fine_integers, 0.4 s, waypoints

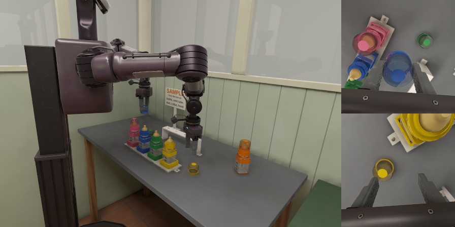R 472 -138 105, 0 0 -100, 6 100 0, 68. L 332 224 217, 0 1 -100, 70 71 1, 48. Base. Camera 80 -915 518, 33 90 -27, 94 -33 4
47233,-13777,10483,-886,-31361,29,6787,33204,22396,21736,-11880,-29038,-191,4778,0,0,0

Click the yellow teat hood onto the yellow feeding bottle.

47583,-17591,7590,-1824,-31351,45,6787,30821,10881,20318,-11875,-29056,-37,3804,-17,-4,4
